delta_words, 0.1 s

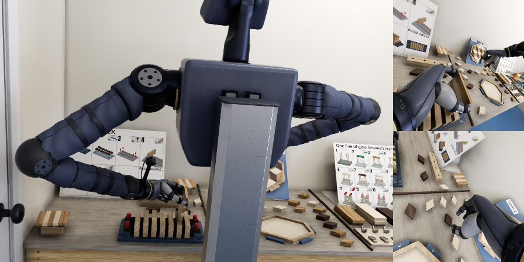R 246 499 1340, 0 100 0, -77 0 64, 15, tips 15 26 124, 15 68 126, 6 43 74, -10 40 66, -21 39 59. L -1 494 1142, 91 42 8, 9 -1 -100, 84, tips 15 2 124, 24 -96 125, 6 -97 125, -10 -43 56, -22 -42 51. Base. Camera 1491, 2 22 98, 100 -9 0

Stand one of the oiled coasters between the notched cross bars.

R right 0 close 1t500500500i500500500m500500500r500500500l500500500 L right 12 down 4 away 1 tipnear 1 ccw 1 tipleft 2 close 14t501478501i499513501m500509500r500501500l500500500 B500500500
